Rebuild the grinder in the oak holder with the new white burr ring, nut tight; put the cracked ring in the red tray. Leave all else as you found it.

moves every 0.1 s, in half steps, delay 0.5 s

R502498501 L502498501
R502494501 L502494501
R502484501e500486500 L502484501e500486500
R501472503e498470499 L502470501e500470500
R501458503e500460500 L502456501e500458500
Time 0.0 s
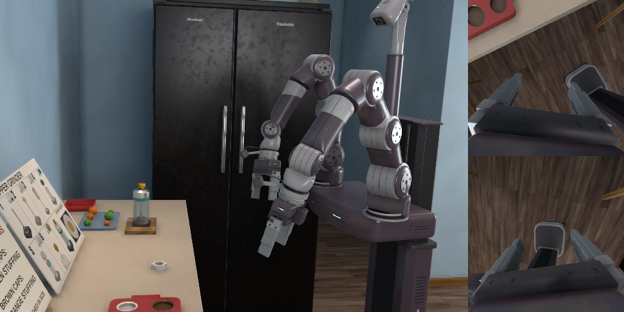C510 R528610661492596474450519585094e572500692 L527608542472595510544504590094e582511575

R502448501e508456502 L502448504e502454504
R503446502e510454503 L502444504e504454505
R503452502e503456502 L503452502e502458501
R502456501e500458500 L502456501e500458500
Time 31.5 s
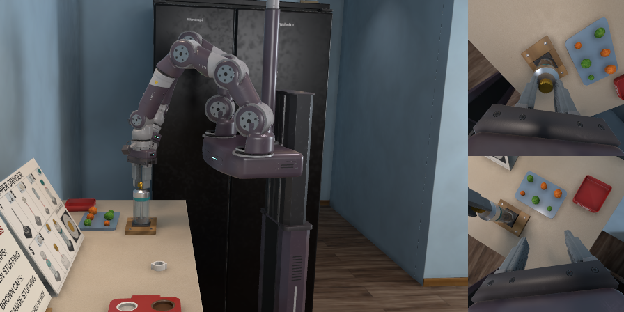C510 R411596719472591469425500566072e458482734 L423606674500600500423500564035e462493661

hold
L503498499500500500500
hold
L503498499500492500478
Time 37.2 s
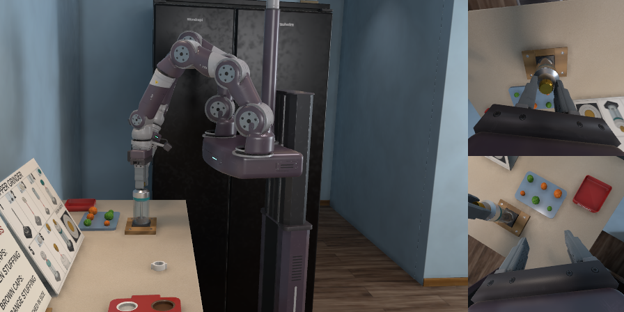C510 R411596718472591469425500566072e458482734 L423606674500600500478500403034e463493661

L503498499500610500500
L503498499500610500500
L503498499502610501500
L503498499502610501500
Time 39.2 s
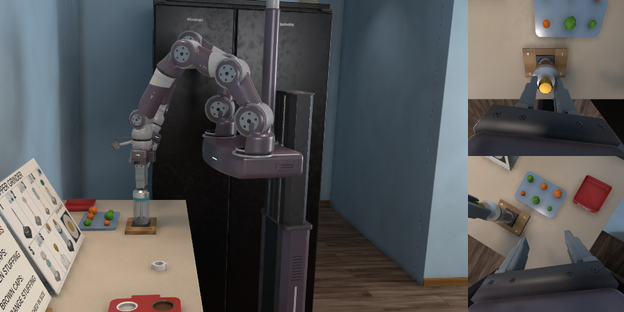C510 R411596718472591469425500566072e458482734 L423606674500600501503499600034e463493660

L503498499500390500500
L503498499500390500500
L503498499500390500500
L503498499500390500500
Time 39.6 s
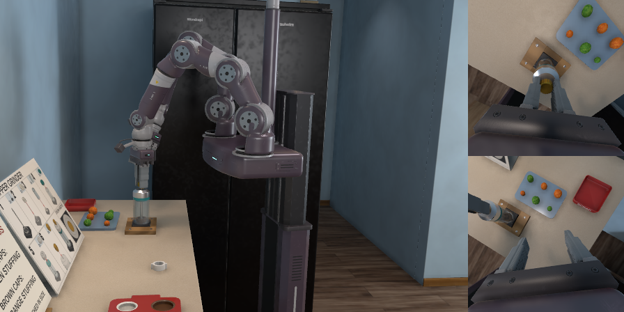C510 R411596718472591469425500566072e458482734 L423606674499600500428499570025e463493660

L503498499500388500500
L503498499500388500500
L503498499500390500500
L503498499502390501500
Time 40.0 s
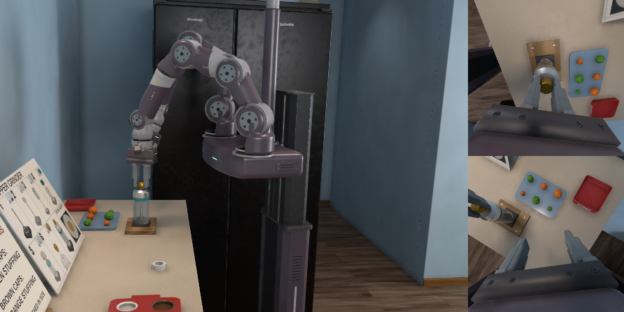C510 R411596718472591469425500566072e458482734 L423606674499600500400499505025e463493661

L503498499502388501500
L503498499500388500500
L503498499500390500500
L503498499502390501500
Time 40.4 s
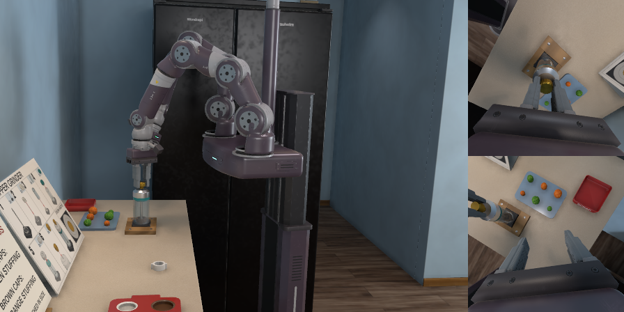C510 R411596718472591469425500566072e458482734 L423606674499600499428499431025e463493661

L503498499502388501500
L503498499500388500500
L503498499500388500500
L503498499501388503500
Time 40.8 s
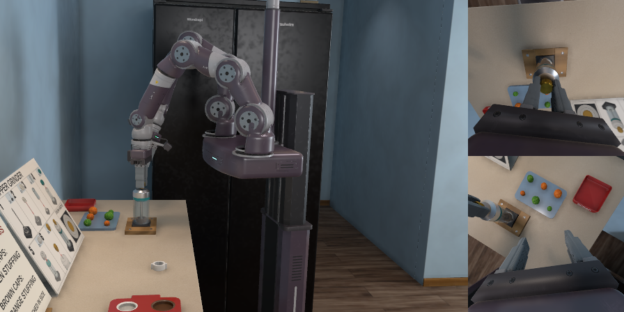C510 R411596718472591469425500566072e458482734 L423606673500600499501499400025e463493661

L503498499499390502500
L504498500500390500500
L503498499500390500500
L503498499502390501500
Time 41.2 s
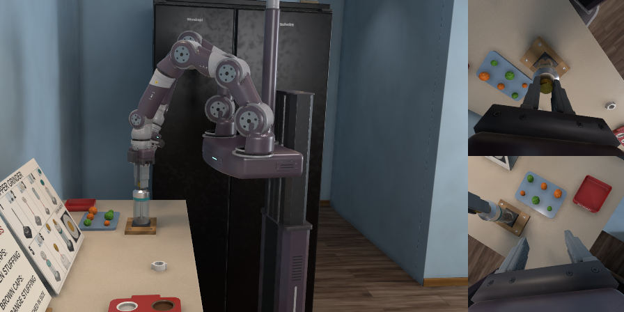C510 R411596718472591469425500566072e458482734 L423606673501600499574499432025e463493661

L503498499501390503500
L503498499499396502500
L503496499500434500500
L503492499
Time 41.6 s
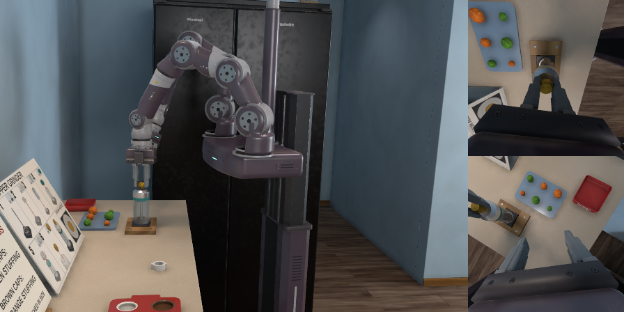C510 R411596718472591469425500566072e458482734 L423606674501600500600499508025e463493661

L503490499
L503490499
hold
hold
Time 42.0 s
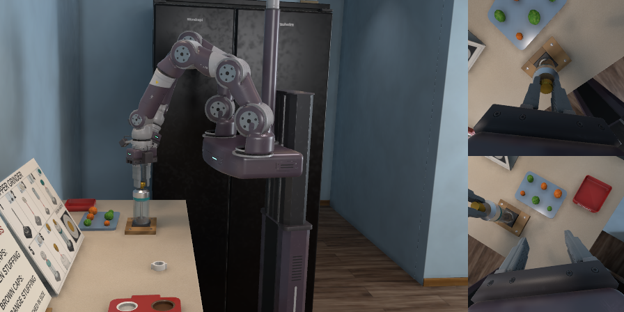C510 R411596718472591469425500566072e458482734 L423606674500600500564500577025e463493660

hold
L503488499
R504498498 L504478498
R506498490500496500500 L506470490500498500500
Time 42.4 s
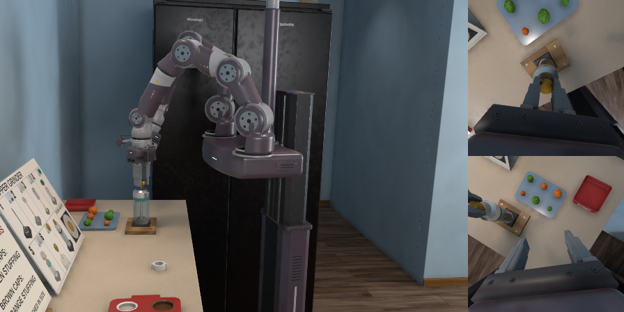C510 R411596718472591469425500566072e458482734 L423604674500600500556500583025e464492660

R511498478500492500500 L509470477
R514500457502486501500e493498484 L516488458500496500500
R519504437503478499500 L521512441500494500500
R526506418504470498500 L525536427500492500500
R531506402503464499500 L527554420500490500500
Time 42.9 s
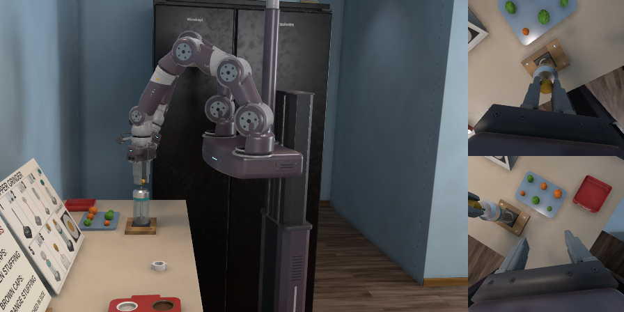C510 R411596718472591469425500566072e458482734 L423602674500600501556500583025e465491660

R532504396501462498500 L524570426497488501500
R531504397499464497500 L523582434497488501500
R527504411498468499500 L521588441499490502500
R522504427497472501500 L521590445500490500500
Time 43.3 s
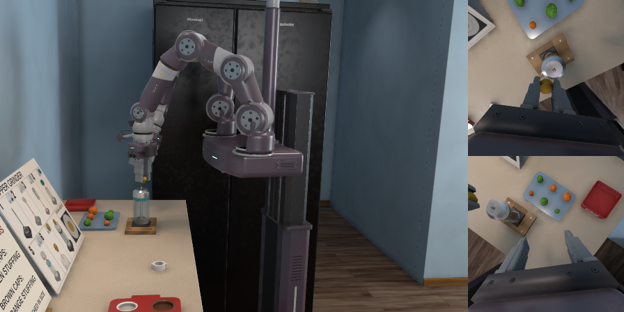C510 R413597710476591467419499558072e457481731 L426600666500600501553499585025e466487655

R516500449497480501500 L517586456499492502500
R511498469498488499500 L513576470499494502500
R506498485 L508560486
L502544497
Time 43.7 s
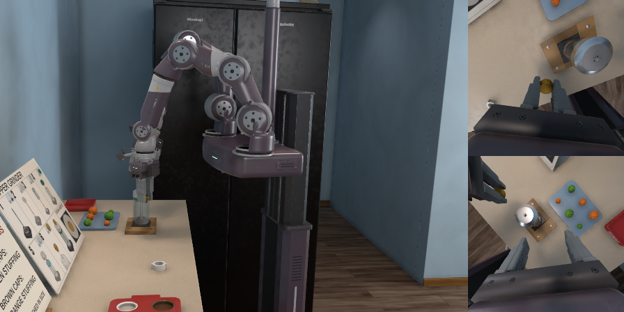C510 R420598689486592464406500535072e455482720 L430615650500600500546499589025e460495648

L502532501
L502522501
L502510501
L502502501
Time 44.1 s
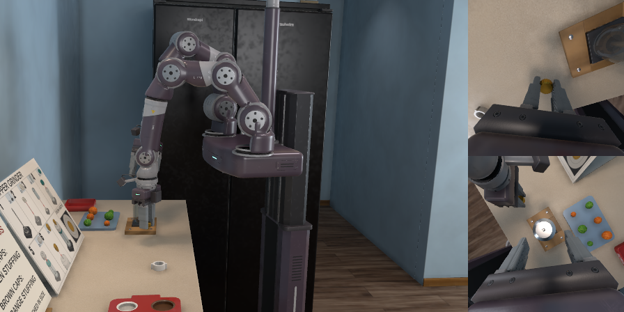C510 R423599677492592462402500521072e454483714 L434633641501600501541499591025e453509641

hold
hold
hold
hold
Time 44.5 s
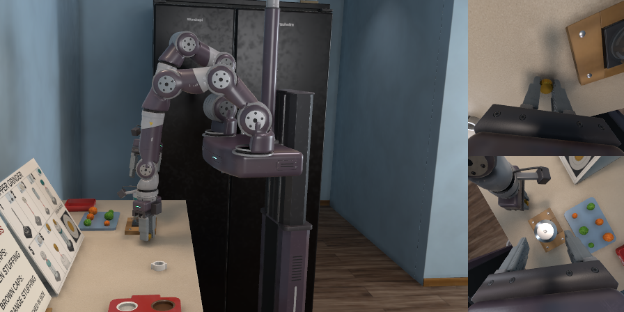C510 R424599677492592462402500520072e454483714 L434641640500600500541500591025e450516641

R501498503 L499498502
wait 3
R502506497 L503498499500500500515
R502516492
R502528485499500502500
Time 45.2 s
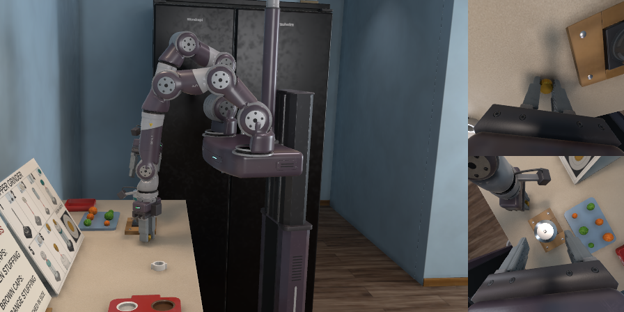C510 R423599677492592462402500520072e454483714 L434642640500600500541500591025e450517641

R502536480 L502498501
R501540479
R499538483
R498530487
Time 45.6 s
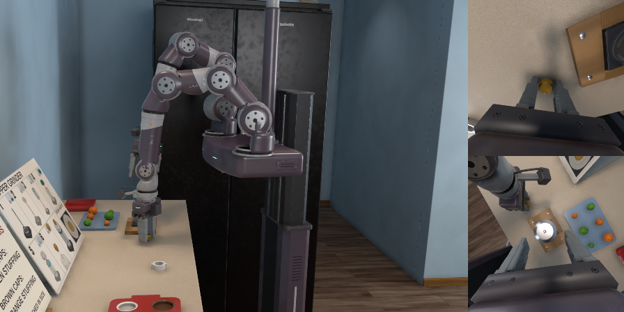C510 R423600676492592462402500520072e454484714 L433642640500600500541500591040e450517641

R501520491
hold
hold
R502498501
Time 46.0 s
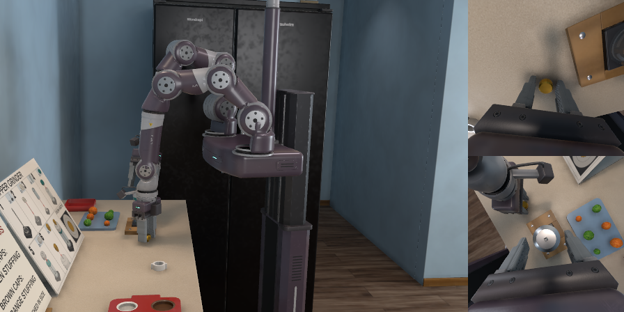C510 R423609672492592461402500520072e452491711 L433641641500600500541500591040e450516641

hold
R500498500500500500472
hold
hold
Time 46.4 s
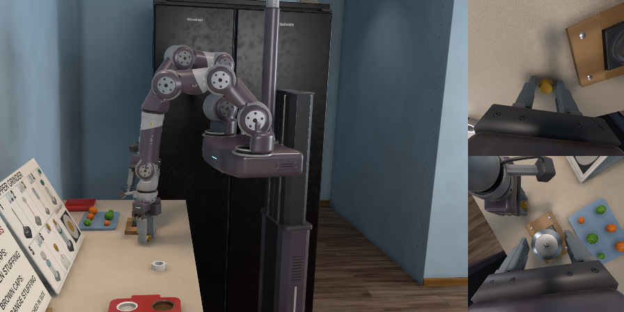C510 R423612671492592461402500520072e451496709 L433641641500600500541500591040e450516641

hold
hold
hold
R503490499
R503478499
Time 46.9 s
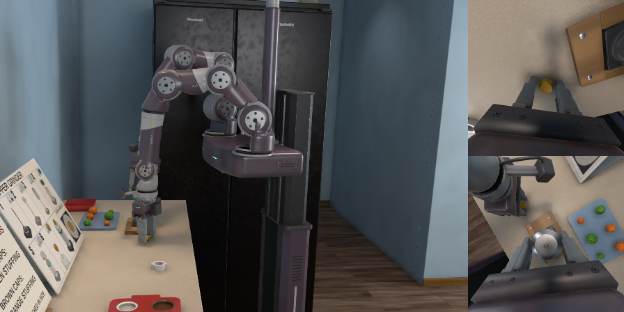C510 R423612671492592461402500520057e451496709 L433641641500600500541500591040e450516641

R502458501 L502488501
R503444502 L502474501500500500532
R501440505 L500454507502504504500
R499446513500502500500 L498438515506508506500
R494470526500508500500 L495432532510514511500
R489496542500512500500 L490432548514520515500
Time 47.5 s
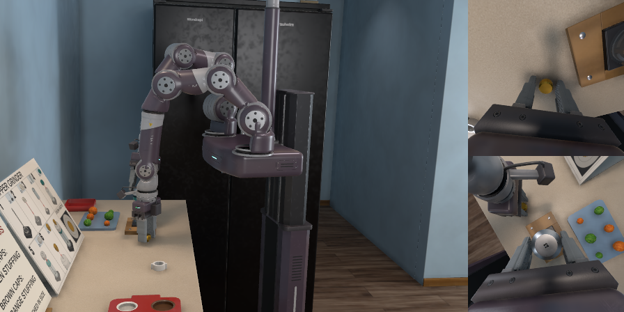C510 R423609671492592461402500520057e451494709 L433641641500600500541499591040e450516641

R481518563503516499500 L486432559516524516500
R476534579503520499500 L484434565517526519500
R475544585502524501500 L482438569517528522500
R474548587502524501500 L483444571517528522500
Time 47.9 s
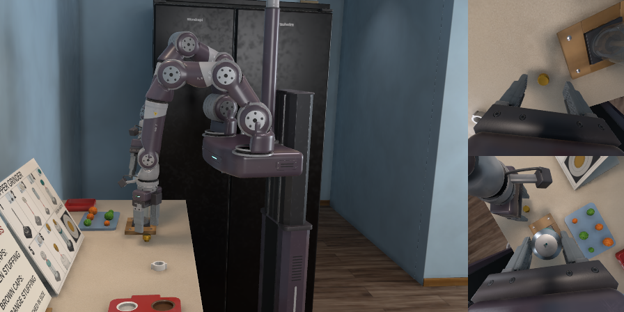C510 R422598673491592461402500522057e454484711 L433631643497600503544498590072e454508641

R474554587502526501500 L484452565515524521500
R475558585502526501500 L488464556513518517500
R476562583502526501500 L492476542509512512500
R475562581502524501500 L495486525505508508500
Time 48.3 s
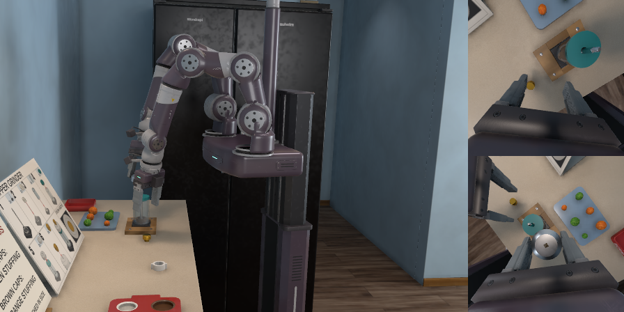C510 R417603687487592463406501534057e452485717 L430617655485598515560497580072e468499644

R477562577501524503500 L497492512
R479562571501522503500
R485560552502518501500
R492556533502512501500
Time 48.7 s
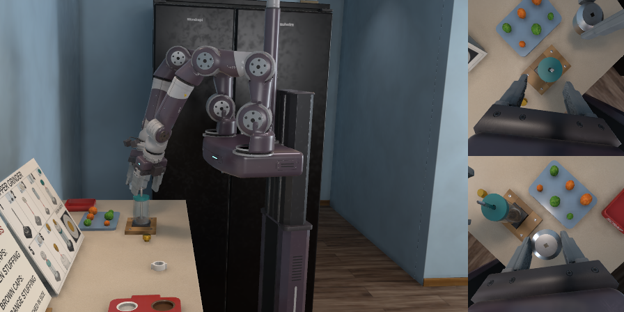C510 R411615705481592466414501550057e447496727 L426608668475593528572499569072e479498647

R496546514
R501538503e491538504
R503528499e487526502
R504520498e489518503
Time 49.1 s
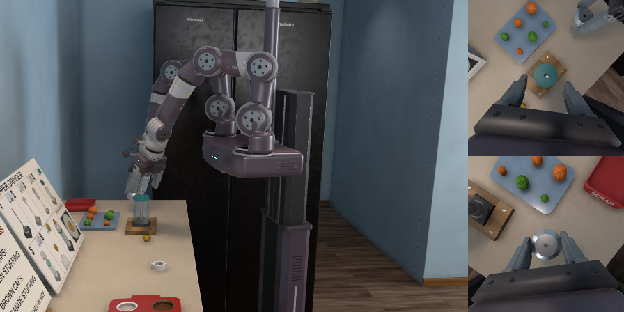C510 R405629721475592469423501564057e443509736 L425607671473592529574500567072e481498648

R503508499
hold
hold
hold
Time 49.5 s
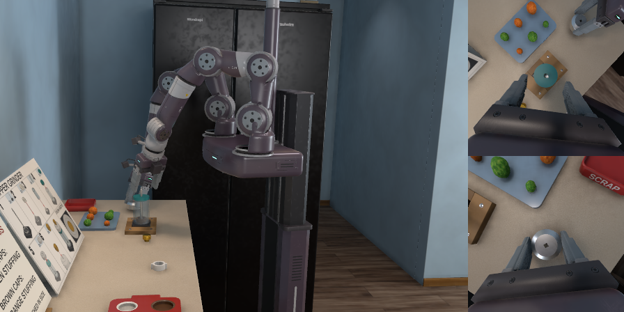C510 R405639723474592470425500566057e440519739 L425607671473592529574500567072e481498648

R503502499500500500515 L500506500
L498514503
L495528509
L490538513501500503500
L490542513
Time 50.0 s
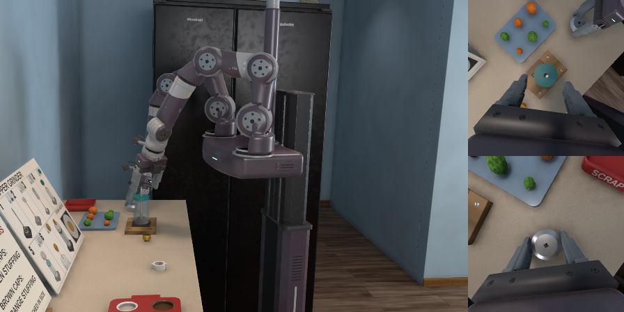C510 R404641723474592470425500566057e439521739 L425607671473592529574500567072e481498647

L491538511
L495528509
L496518507
L501508503
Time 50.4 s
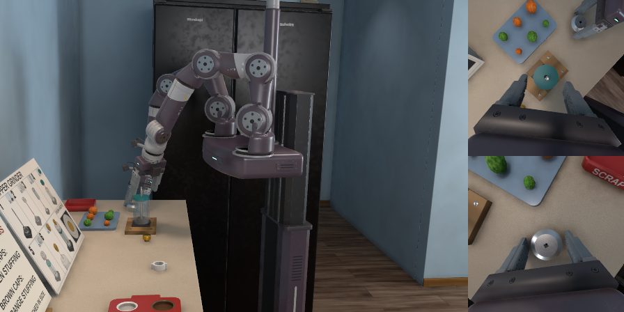C510 R405641723474592470425500566072e439522739 L424610672474592529574500567072e480501648

hold
hold
hold
L501498498500500500471
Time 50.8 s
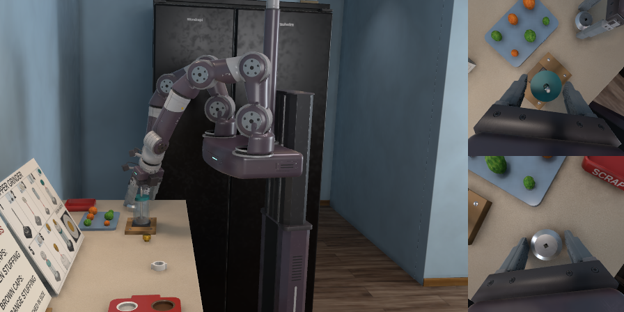C510 R404641723474592470425500566072e439521739 L422619674473592530574500567072e476509650

R503498499
hold
hold
hold
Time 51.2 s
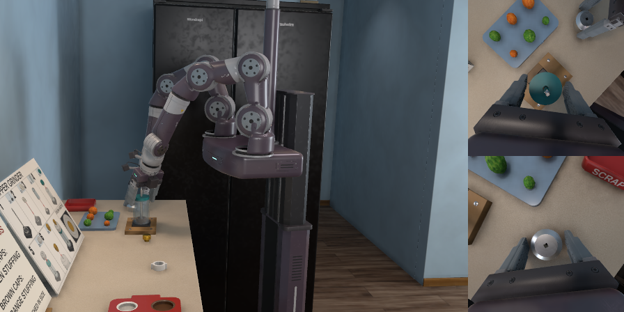C510 R405641723474592470425500566072e439521739 L422620675473591530574500567072e476510650

hold
hold
hold
hold
hold
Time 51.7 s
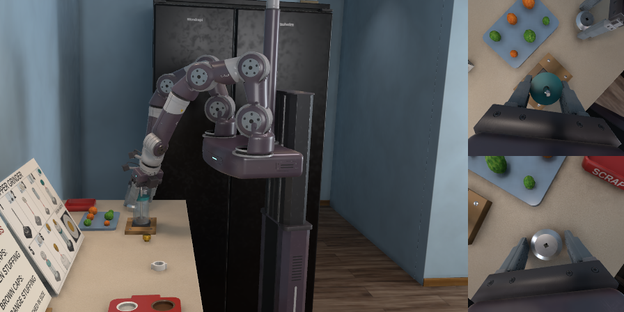C510 R405641723474592470425500566072e439521739 L422620675473592530574500567055e476510650

R504490500 L504488498
R509478505 L504476498
R515460506 L503456499
R519450504500496500474 L503436499
R523454486497490501500 L503418499
R524466461495484501500 L503408499
R527476432493476500500 L501400498
R533480410490470501500 L499402495
R534482399488466504500 L492422481501498498500
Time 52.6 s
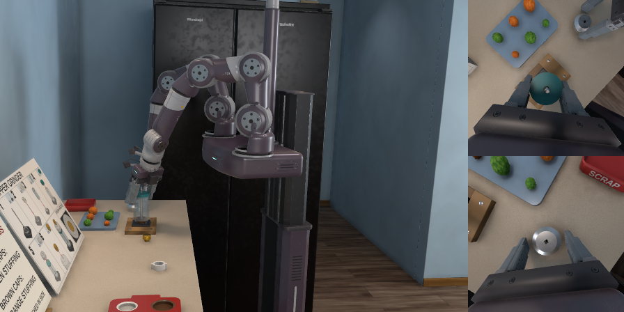C510 R406637724474592470425500567072e441517739 L422615675473591530574500568055e477505650

R536482396487464506500 L483446466500494500500
R538482394487466506500e504498454 L470478445500492500500
R535482398487468506500e500496453 L461508428500488500500
R528484410487470506500 L453534418500486500500
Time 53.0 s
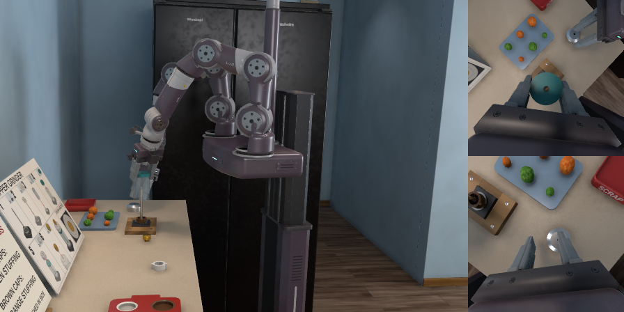C510 R411630717477591465418501558046e443510736 L422596675472591530574501567055e481490649

R522486427487476506500 L451552417497484501500
R518490450491484504500 L457566423497484501500
R513492470493490503500 L465576430499484502500
R507496488 L466580436499484502500
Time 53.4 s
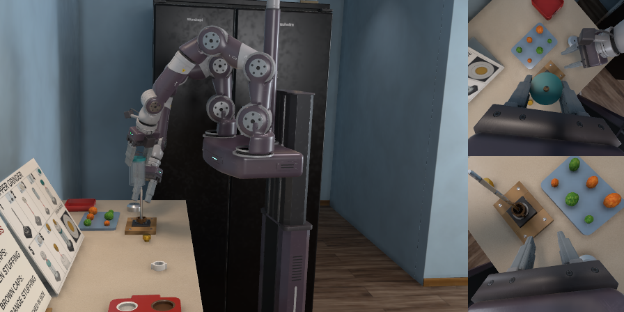C510 R418626696484587453407502536046e446509726 L418585668472592529571500570055e483483646

R503498495 L467584438499484502500
L473580451499488502500
L483574466499492502500
L492558481
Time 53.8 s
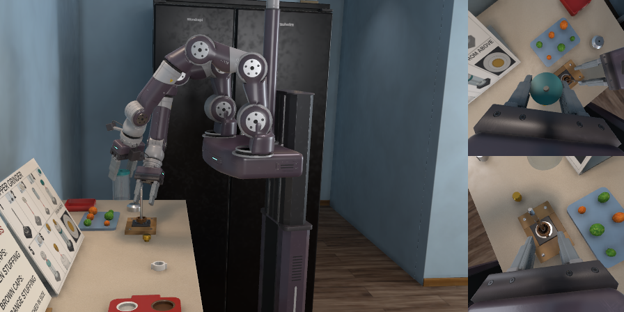C510 R424624680490583445402500519046e447509719 L408595650470592526564499577055e473491639

L501544494
L504532500
L503524502
R502498501
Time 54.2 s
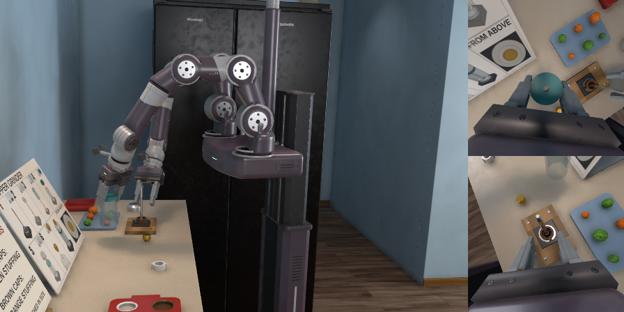C510 R424623678490582443401500517046e448509718 L401613638468592523556499583055e463506632

L502502501
hold
hold
R500504496 L502502501500500500517
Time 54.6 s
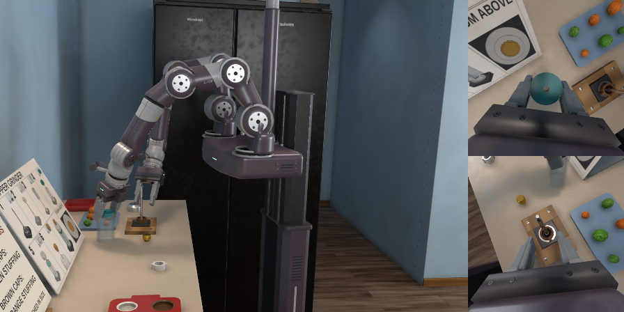C510 R424623678490582443401500517046e448509718 L400623635467592522554500584055e460515631

R499512490
R499524483
R499534478e478532478
R498536476e470532473
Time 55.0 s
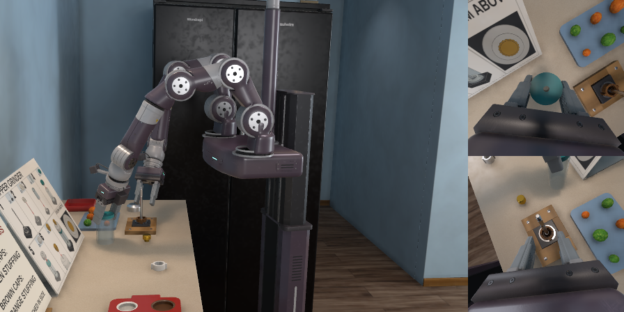C510 R424623678490582443401500517046e448509718 L400625635466592522554500584055e460516631

R495534476e479534476 Le498500499
R497526482
R500516488
hold
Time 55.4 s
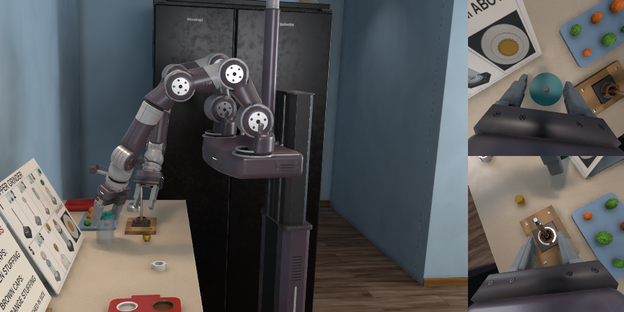C510 R424627675490582443401500517046e447512717 L400625635466592522554500584072e460516631

hold
hold
R502498501500500500477
hold
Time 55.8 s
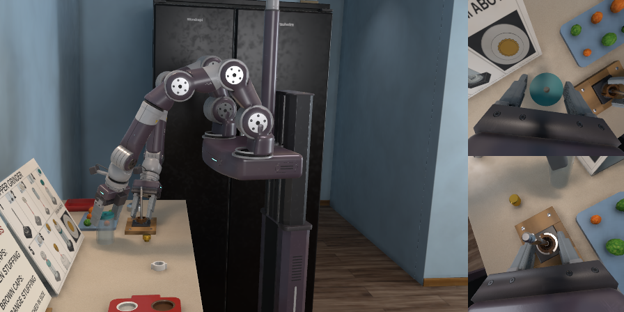C510 R423634671490582443401500517046e443519712 L400625635466592522554500584072e460516631

hold
hold
hold
hold
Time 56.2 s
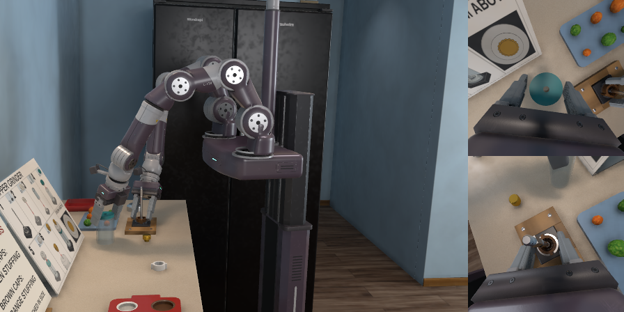C510 R423635670490582443401500517046e443520711 L400625635466592522554500584072e460516631

hold
hold
L502498501
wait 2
R502490501 L505490499
R502476501 L509478496e514486499
R502456501 L517462491
R502436501 L524450487500496500474
R503416499 L536458475499492502500
R503400499 L547476465499486502500
R503396499 L559496452499476502500
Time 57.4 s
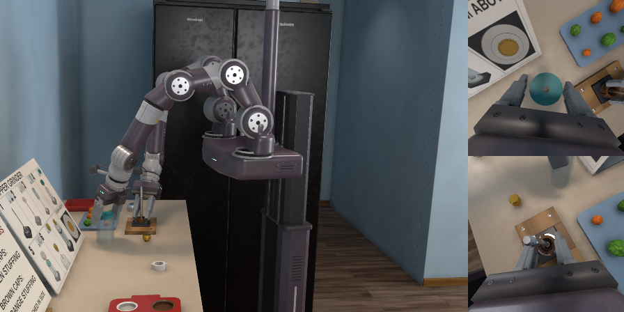C510 R423634670490582443401500517034e443519711 L400624635466592522554500584072e460516631

R499402502 L570512442498468503500
R491424507501502498500 L577520437497466505500
R482448515501504498500 L579522433499466506500e567514489
R465478528501510498500 L582522433499464506500e554510483
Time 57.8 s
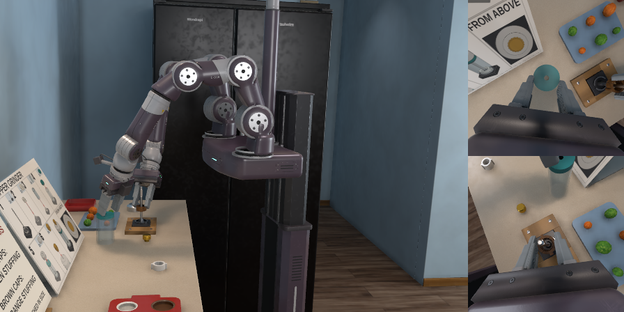C510 R423621671490582443402500517034e446507713 L405616632465591520552501586046e467508630

R447506543501516498500 L579522433500464507500e539502477
R432524555503522499500 L581522434500464507500e525500466
R423532563505526499500 L579522433501464510500e519502460
R419534566504528500500 L579520433501464510500e524508456
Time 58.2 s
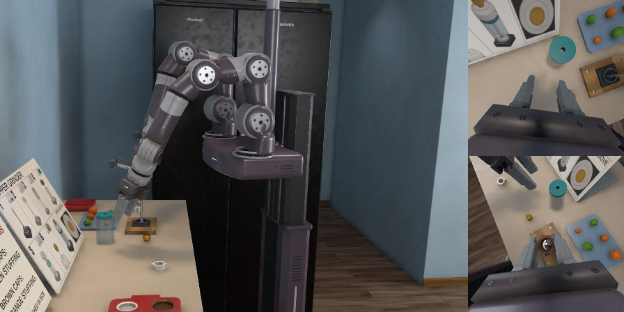C510 R422601671490582443402500518034e453490716 L419617621459590512533503594046e479508628

R418536567504528500500 L576520436501466510500e527512451
R417536569503528502500 L566516444501472510500e521514450
R417536569503528502500e477524519 L554512453501476510500e516512449
R417536569502528501500e464546532 L538510467500482507500e515510463
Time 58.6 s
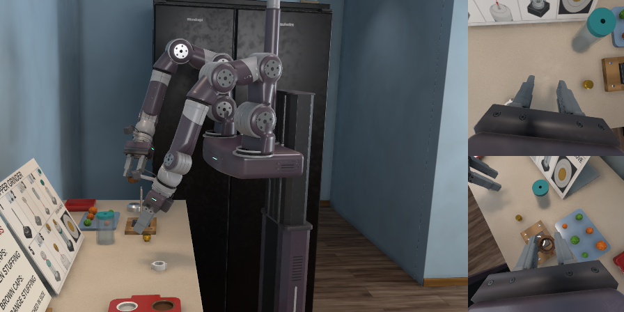C510 R411601679485582445404501528034e447490720 L436622606452588501507503600046e489509622

R417534569501528503500e459546534 L523504481500490504500e511506478
R414536570501528503500e455546532 L511500493e504502489
R417536569500528504500 L505500499e498500492
R418534567498528503500 Le498500496
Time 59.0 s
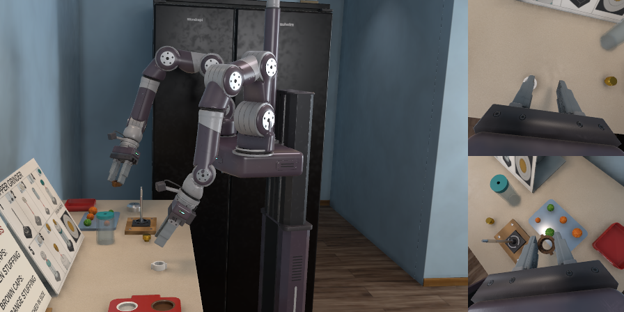C510 R394609693476584451411501546034e437497726 L452626593446584491484501599046e494511612

R421532567498528503500
R430528558500524504500
R445522546500520504500
R462514533498514503500
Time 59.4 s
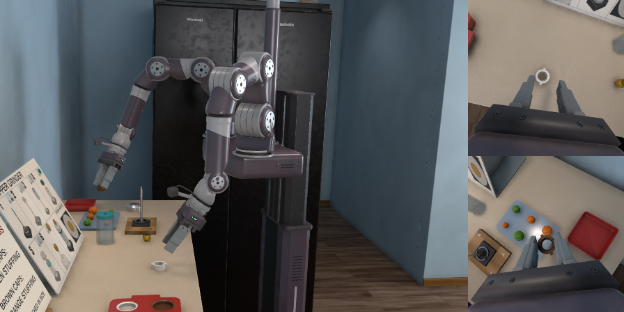C510 R375617707467584457422501563034e428507733 L457628589444581487476499597046e496513606

R477506519499508502500
R489502510501504503500
hold
hold
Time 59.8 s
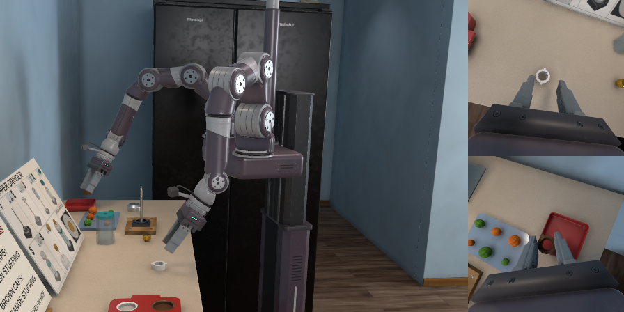C510 R359624720458583463435501576034e421518739 L457628588444582486476500597046e496512606

hold
hold
R501504498 L498506499
R501512498 L494514494
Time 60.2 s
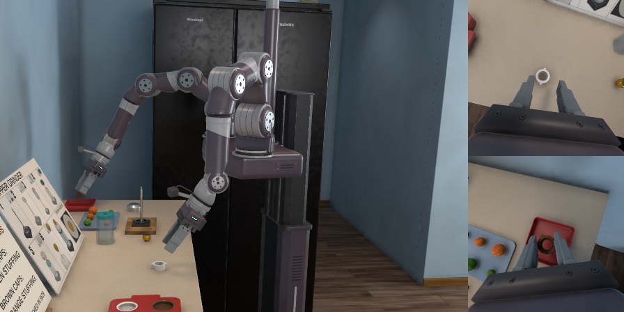C510 R352627725454582465440501580034e418522741 L457628588444582486476500597046e496512606

R502526501 L487524490e478524478
R502536501e496520500 L479532488e470532473
R500536500 L477538488
R503530499e493518500 L477534491e473536486
R503520502 L484526495
